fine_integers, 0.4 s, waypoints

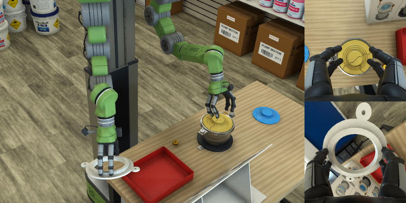R 502 -439 1046, 30 -17 -94, -68 65 -34, 126, tips 18 -72 146, 18 71 147, -18 72 146, -18 -73 146. L 537 139 1021, 39 -5 -92, -14 -99 0, 66, tips 18 41 147, 18 -41 147, -18 -41 146, -18 41 146. Base. Camera 1319 -942 2049, -60 52 -60, 64 77 2
50156,-43886,104611,-11673,26589,-4180,12610,1832,-7246,14635,1842,7118,14679,-1842,7181,14640,-1842,-7262,14643,53656,13860,102059,30459,-2091,6267,6611,1821,4122,14657,1842,-4089,14679,-1842,-4075,14627,-1842,4079,14637,0,0,0

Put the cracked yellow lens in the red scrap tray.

50148,-43890,104642,-11675,26585,-4181,11263,1731,-4147,15135,2042,2421,15079,-1642,2278,15041,-1642,-1863,14943,53587,13925,97599,30493,-1958,6251,6563,1821,4135,14657,1842,-4119,14681,-1842,-4108,14629,-1842,4112,14639,-14,17,1
